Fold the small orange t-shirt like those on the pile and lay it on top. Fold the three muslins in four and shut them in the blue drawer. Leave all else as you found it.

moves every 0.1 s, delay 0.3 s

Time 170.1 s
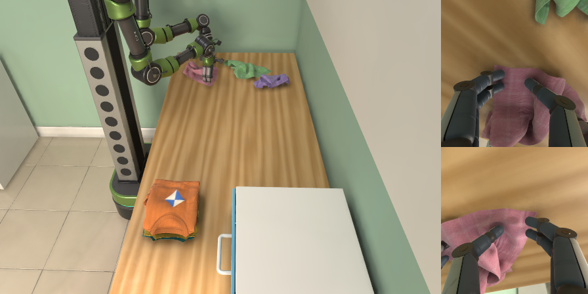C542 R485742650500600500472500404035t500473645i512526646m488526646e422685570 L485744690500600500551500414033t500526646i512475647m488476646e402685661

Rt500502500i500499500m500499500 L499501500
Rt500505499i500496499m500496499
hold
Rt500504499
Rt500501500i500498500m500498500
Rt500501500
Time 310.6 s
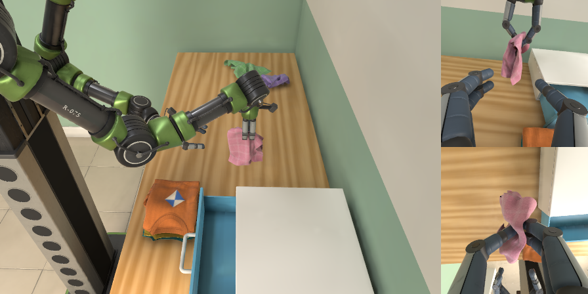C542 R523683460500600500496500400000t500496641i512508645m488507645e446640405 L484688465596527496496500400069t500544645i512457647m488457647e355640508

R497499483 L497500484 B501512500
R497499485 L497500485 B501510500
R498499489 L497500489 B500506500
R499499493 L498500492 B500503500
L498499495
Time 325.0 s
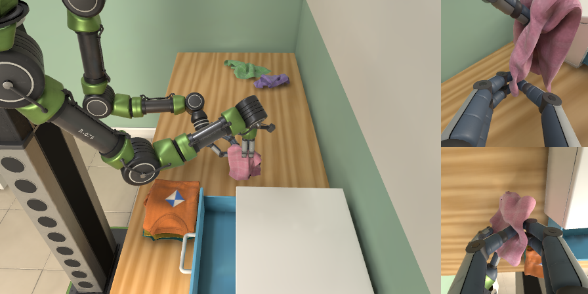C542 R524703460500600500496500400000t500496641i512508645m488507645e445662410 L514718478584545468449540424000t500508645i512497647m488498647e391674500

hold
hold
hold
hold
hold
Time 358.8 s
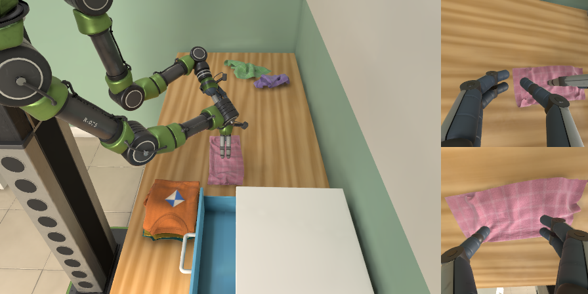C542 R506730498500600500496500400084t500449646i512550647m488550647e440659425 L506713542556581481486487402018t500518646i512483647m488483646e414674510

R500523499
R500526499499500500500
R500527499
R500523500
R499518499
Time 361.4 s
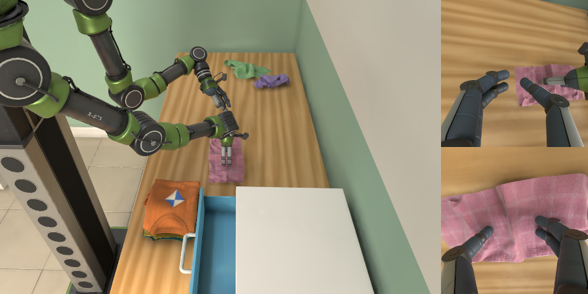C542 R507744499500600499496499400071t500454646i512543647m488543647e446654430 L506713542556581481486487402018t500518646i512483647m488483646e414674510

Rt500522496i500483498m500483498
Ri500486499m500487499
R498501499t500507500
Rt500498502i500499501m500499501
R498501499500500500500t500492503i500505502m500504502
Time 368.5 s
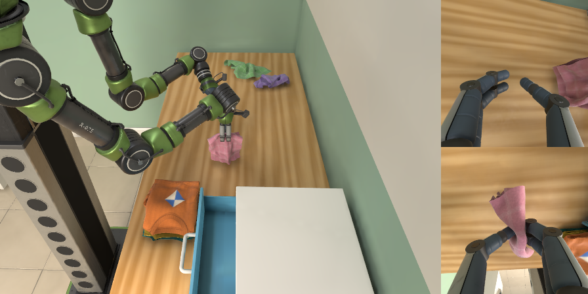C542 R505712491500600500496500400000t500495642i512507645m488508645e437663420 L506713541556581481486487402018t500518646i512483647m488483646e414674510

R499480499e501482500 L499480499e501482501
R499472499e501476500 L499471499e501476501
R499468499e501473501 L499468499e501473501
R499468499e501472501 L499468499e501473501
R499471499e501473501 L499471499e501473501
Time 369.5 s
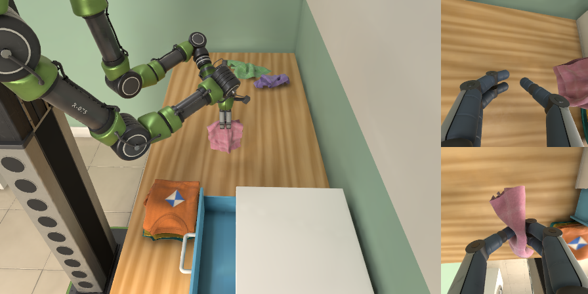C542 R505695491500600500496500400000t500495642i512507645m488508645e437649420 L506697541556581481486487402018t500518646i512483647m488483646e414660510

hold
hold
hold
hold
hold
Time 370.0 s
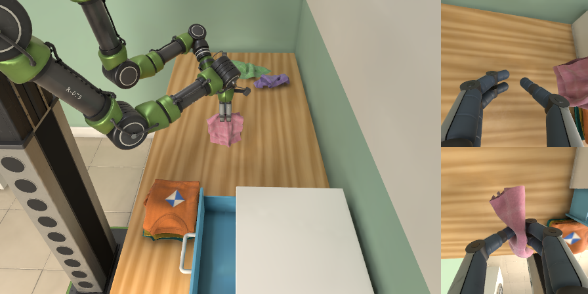C542 R505688491500600500496500400000t500495642i512507645m488508645e437639420 L506690541556581482486487402018t500518646i512483647m488483646e414651510

R498497495500501500500
R498496490500502500500
R498494482500505500500
R497492473500507499500
R497490465501509499500
R496489459500510499500
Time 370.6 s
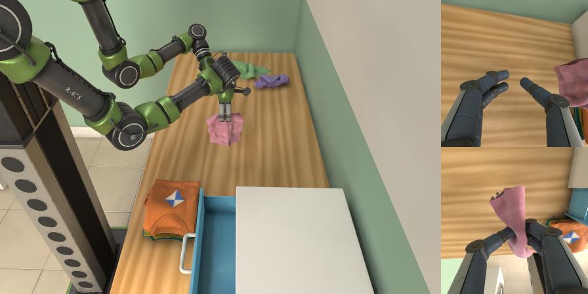C542 R505687490500600500495500400000t500495642i512507645m488508645e437639419 L506690542556581481486487402018t500518646i512483647m488483646e414650510

R496488455500511500500
R496488454500511500500
R496489454500512499500
R495490454500512499500 L499499499t500498500i500503500m500503500
R494491454500512499500 L498499495499500500500t500496498i500503499m500502499
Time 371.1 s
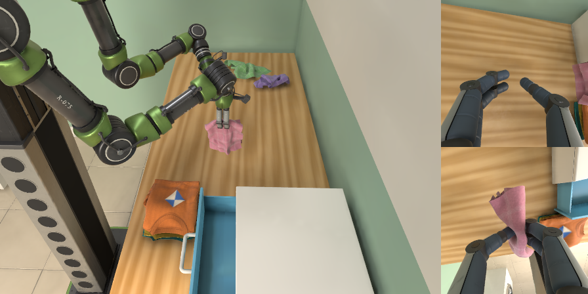C542 R504683475501600500481501402000t500495642i512507645m488508645e431644411 L506689541556581481486487402018t500518646i512483647m488483646e414650510

R494492453500512500500 L496498490498500501500t500498500i500502500m500502500
R494494453500512500500 L494498481497501502500t500499500
R494495453499512500500 L492498472495501503500
R494496453499514499500 L490499462493502504500
R494497453500517499500 L488499456491502505500
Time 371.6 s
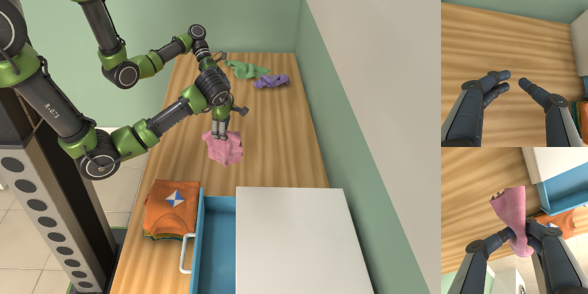C542 R503680458502600501466501406000t500495642i512507645m488508645e422648402 L506690540555581481486486402013t500515645i512485646m488485646e414650510

R493497453500519500500 L487499453490502506500
R492497453500520500500 L486499451490502506500
R492498453500520500500 L487499451490502506500
R492498453500520500500 L487499451490502506500
R492499454500520500500 L487499452490502505500
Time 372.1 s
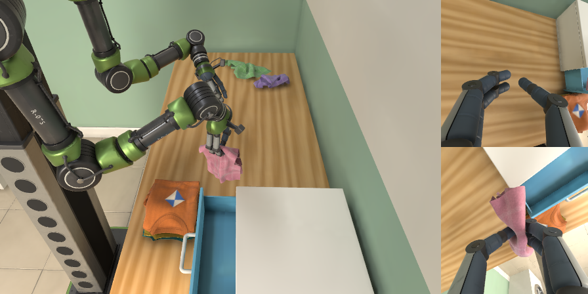C542 R500678436502600501444502417000t500495642i512507645m488508645e413650395 L501689523549582470486474405013t500515646i512485647m488485646e409651504

R492498454500520499500 L487499452490502505500
R492499454500520499500 L486499452490502506500
R492499454500520499500 L487499452490502506500
R493500453500519500500 L486499452490502506500
R494501454500519500500 L487499452490501506500
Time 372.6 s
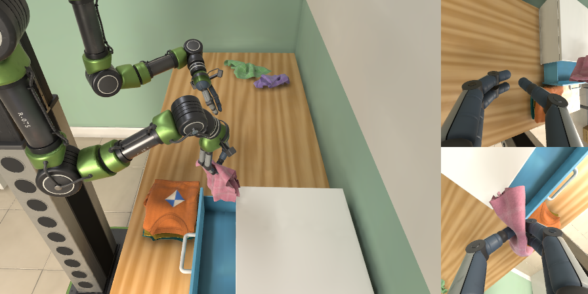C542 R497678417503600501423503436000t500495642i512507645m488508645e403651391 L496689503541581458486460409013t500515646i512485647m488485646e402651499

R494503454500518500500 L486499452489501506500
R494504455500518500500 L487499453490502505500
R494504458500516500500 L487500456490502505500
R495504463499514500500 L489500461492502504500
R496504472499511500500 L491500470493501503500
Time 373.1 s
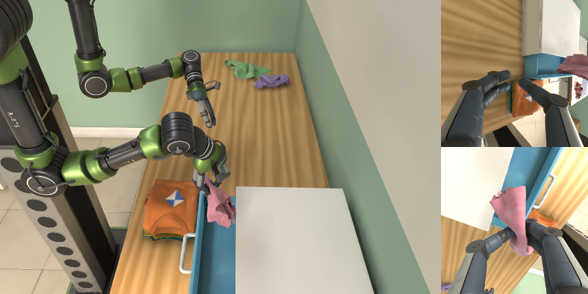C542 R495678398503600501408503460000t500495642i512507645m488508645e396651391 L491689482532578446489446416013t500515646i512485647m488485646e394650497

R497503481499507500500 L494500480495501502500
R497501489500504500500 L496499489
R498500495
hold
R499499500499500500500
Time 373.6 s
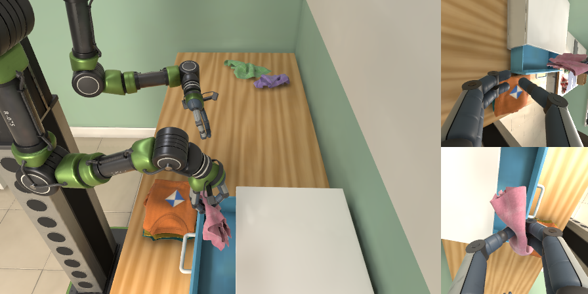C542 R493680385503600500403503476000t500495642i512507645m488508645e393651392 L487689469527573438490438422013t500515646i512485647m488485646e390650498

hold
hold
hold
hold
hold
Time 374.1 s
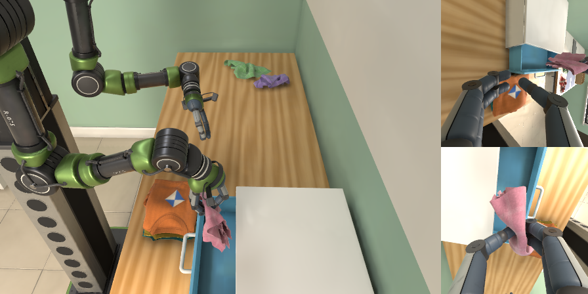C542 R493680384503600500403503477000t500495642i512507645m488508645e393651392 L487689468527573437490437423013t500515646i512485647m488485646e390650498

R498500501 L499500501
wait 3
R499499500
hold
R499502500
R499505501
R498511502
R498516502
R498522503
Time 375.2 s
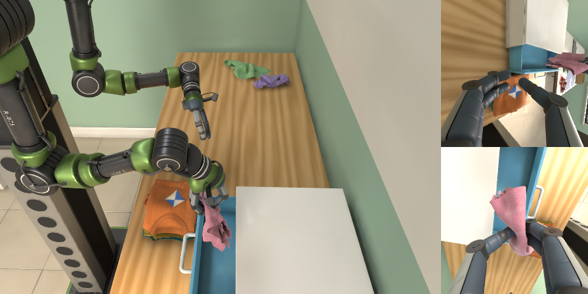C542 R493681384503600500403503477000t500495642i512507645m488508645e393651392 L487689468527573437490437423013t500515646i512485647m488485646e390650498

R498526503
R498526504500498500500
R498525505500495500500
R499522506500490500500
R499520506500486500500
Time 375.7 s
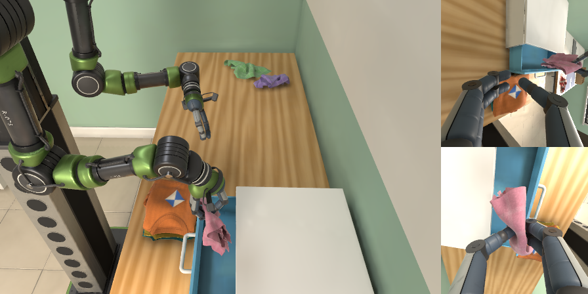C542 R493688385503600500403503477000t500495642i512507645m488508645e391651393 L487689468527573437490437423013t500515646i512485647m488485646e390650498

R500517507500483500500
R501515507500482500500
R502513507500482500500
R502512506500482500500
R502510506500482500500
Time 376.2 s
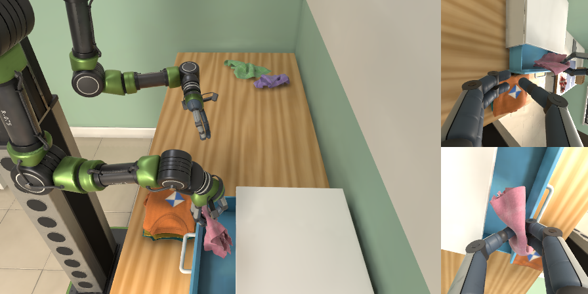C542 R493697387502600500407502463000t500495642i512507645m488508645e390650393 L487689468527573437490437423013t500515646i512485647m488485646e390650498

R502509506501482500500
R502509506502481500500
R502509505502481500500
R503508505502481500500
R503507505502482500500
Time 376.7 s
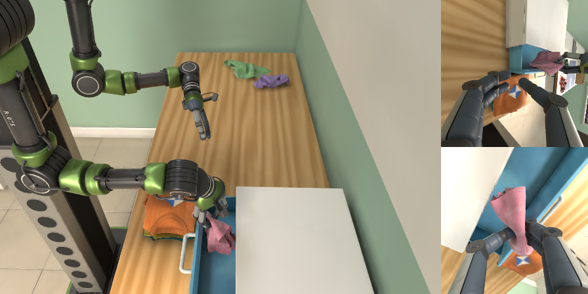C542 R494703390502600500420502440000t500495642i512507645m488508645e394651392 L487689468527573437490437423013t500515646i512485647m488485646e390650498

R503506505502482500500
R503506504502482500500
R503506504503482500500
R505505503503482499500
R505504503505483498500
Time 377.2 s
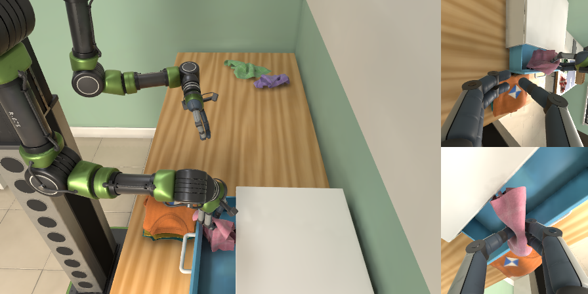C542 R496706392501600504439504421000t500495642i512507645m488508645e399651391 L487689468527573437490437423013t500515646i512485647m488485646e390650498

R505504503506483498500
R505504503507483498500
R505504502508483497500
R506503502508483497500
R506503502508484497500
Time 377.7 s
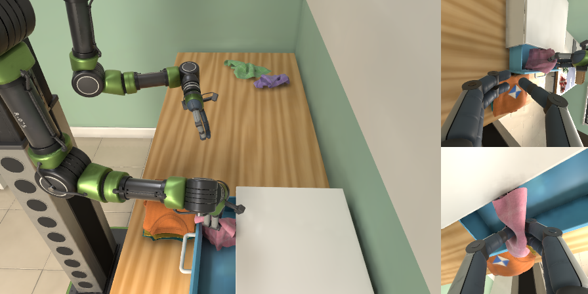C542 R498709394501600509461509408000t500495642i512507645m488508645e406651390 L487689468527573437490437423013t500515646i512485647m488485646e390650498

R506503502507485498500
R505502502506487498500
R504501502504490498500
R502500501503493499500
hold
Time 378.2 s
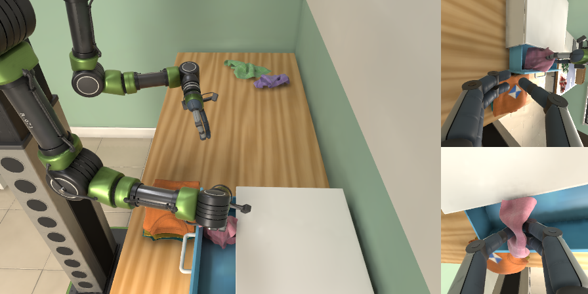C542 R501710395502598521484521403000t500495642i512507645m488508645e414650388 L487689468527573437490437423013t500515646i512485647m488485646e390650498

hold
hold
hold
hold
hold
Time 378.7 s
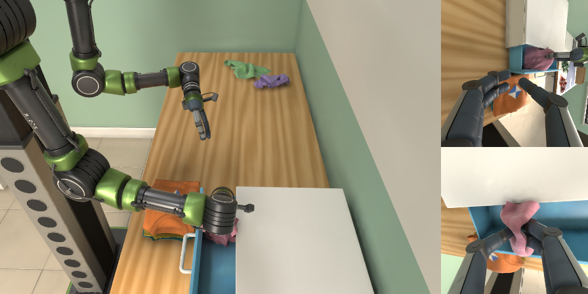C542 R502711395501597525494525403000t500495642i512507645m488508645e418650387 L487689468527573437490437423013t500515646i512485647m488485646e390650498

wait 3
R499500500501500499500
R499501498502500499500
R499504496505499499500
R499505493508499500500
R500507489510499499500 L499499500
R499509487512499499500
R499510485513499499500
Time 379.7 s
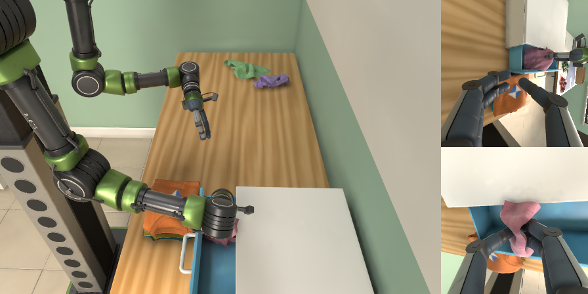C542 R502712395501596528495528404000t500495642i512507645m488508645e418649386 L487689468527573437490437423013t500515646i512485647m488485646e390650498

R499511483512499499500
R499512482510500498500
R499513481507501497500
R500513480505502496500
R500513479504502496500
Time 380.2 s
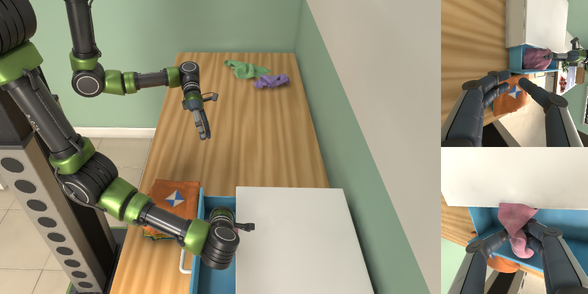C542 R502716389502590544497544410000t500495642i512507645m488508645e424648382 L487689468527573437490437423013t500515646i512485647m488485646e390650498

R500512479503502496500
R499512479503503495500
R500512480501504494500
R499513480500504493500
R500513480499504492500
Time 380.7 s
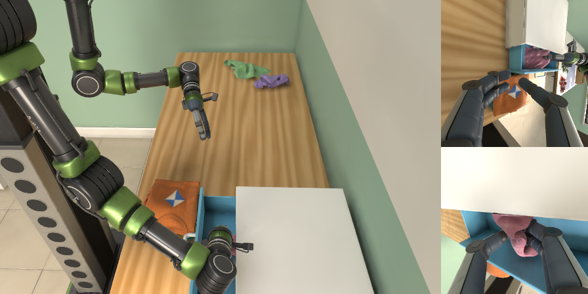C542 R502721381508586551497551414000t500495642i512507645m488508645e429646376 L487689468527573437490437423013t500515646i512485647m488485646e390650498

R500513480499505492500
R501512480498505492500
R501512480497505493500
R502512481495504493500
R503512481494504492500
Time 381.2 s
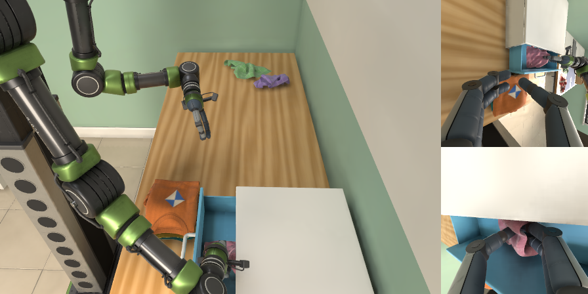C542 R503727372520584551497552415000t500495642i512507645m488508645e430644371 L487689468527573437490437423013t500515646i512485647m488485646e390650498

R503511482494504493500
R503509484494503494500
R502506488495503495500
R501504492
hold
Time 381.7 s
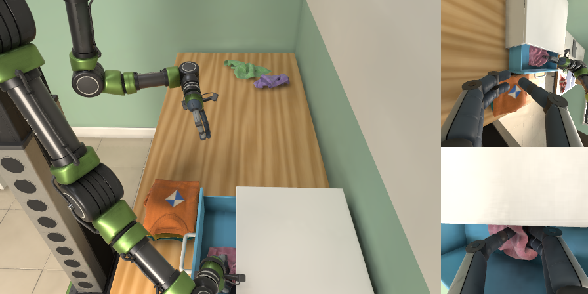C542 R504732364532584543497547412000t500495642i512507645m488508645e431643368 L487689468527573437490437423013t500515646i512485647m488485646e390650498

hold
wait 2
R500500498
R500500496499500499500
R500500494
R500500494t500514493i500488494
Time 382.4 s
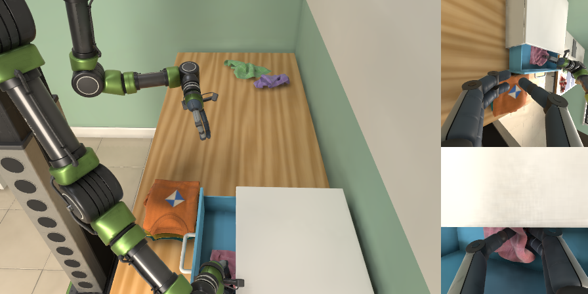C542 R505734361536585540497544410000t500495642i512507645m488508645e430643367 L487689468527573437490437423013t500515646i512485647m488485646e390650498

R499500495t500505497i500496497m500495497
R499500497t500487502i500512501m500511501
Rt500475504i500522502m500521502
Rt500472504i500524502m500523502
Rt500482502i500516501m500515501
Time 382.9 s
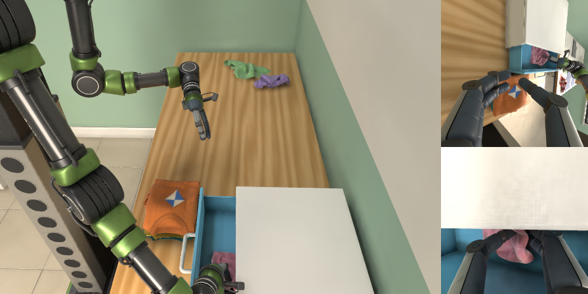C542 R505734359536585539497543410000t500495642i512507645m488508645e432642365 L487689468527573437490437423013t500515646i512485647m488485646e390650498

Rt500493500i500507500
hold
hold
R499499500
R499499499
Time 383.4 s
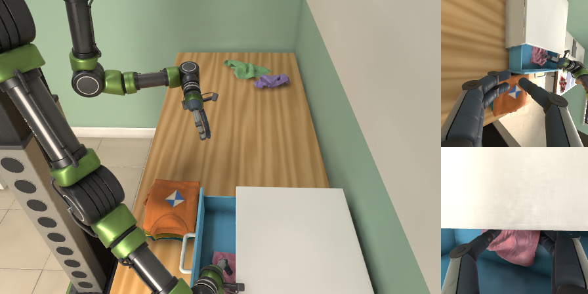C542 R505734358536585539497543410045t500468645i512531646m488530646e432642365 L487689468527573437490437423013t500515646i512485647m488485646e390650498

R499498498499501499500
R499498497
R499498497
R499498497499500500500
R499498497
R499498497
R499498497
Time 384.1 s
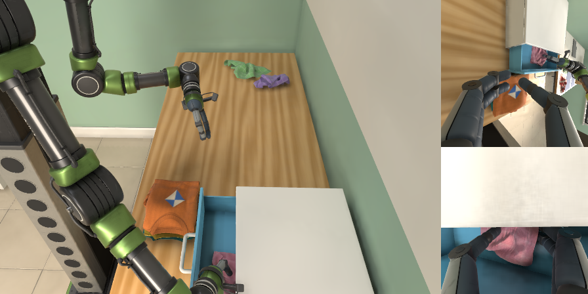C542 R505734357537585538496542409045t500468645i512531646m488530646e431642365 L487689468527573437490437423013t500515646i512485647m488485646e390650498

R499499497
R499499498499500500500
R499499498
hold
R499498499
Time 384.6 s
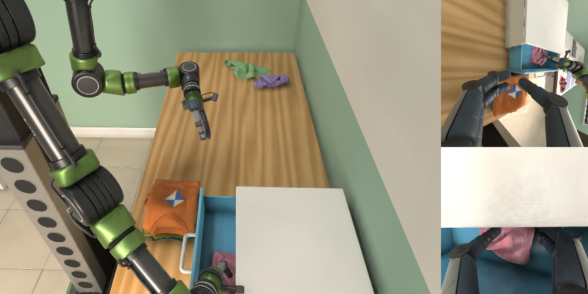C542 R505734356537585538496542409045t500468645i512531646m488531646e432642364 L487689468527573437490437423013t500515646i512485647m488485646e390650498

R499496498499500501500
R499494497498499502500
R497489495496498504500
R495483493494497506500
R493477493492497509500
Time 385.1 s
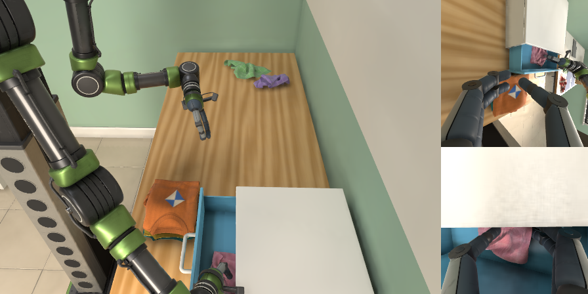C542 R505733355537585537496541409045t500468645i512531646m488531646e431642364 L487689468527573437490437423013t500515646i512485647m488485646e390650498

R491472495491497511500
R490469497491497512500
R490468499491497511500
R490468502491497508500
R490469506490498505500
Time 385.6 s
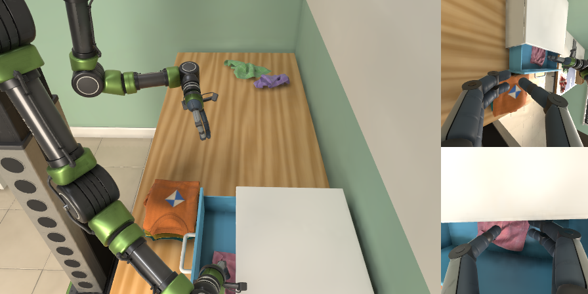C542 R503727352527591530496532405045t500468645i512531646m488531646e428645369 L487689468527573437490437423013t500515646i512485647m488485646e390650498

R490469510490499502500
R490470513491500500500
R490471517491502500500
R491473519492504499500
R492475522493507499500
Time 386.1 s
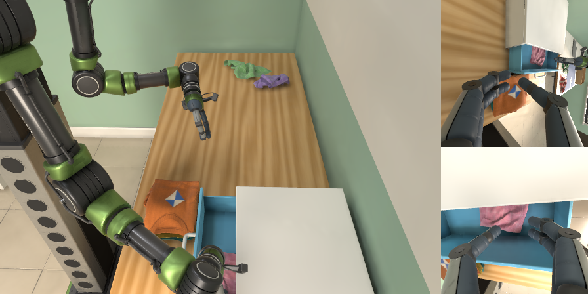C542 R499714353516597518496518402045t500468645i512531646m488531646e421648376 L487689468527573437490437423013t500515646i512485647m488485646e390650498

R493477523494508498500
R493479523496509498500
R494483521496508497500
R496488517497506498500
R497492512498504498500
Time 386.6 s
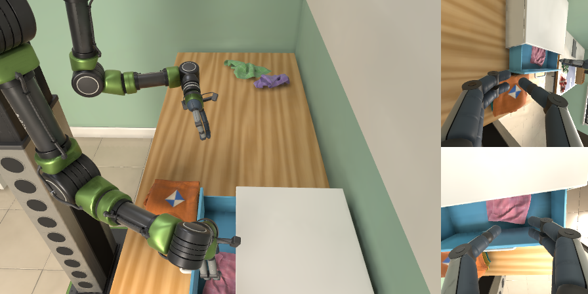C542 R496703360517598505490507401045t500468645i512531646m488531646e411650385 L487689468527573437490437423013t500515646i512485647m488485646e390650498

hold
R499498503
hold
hold
hold
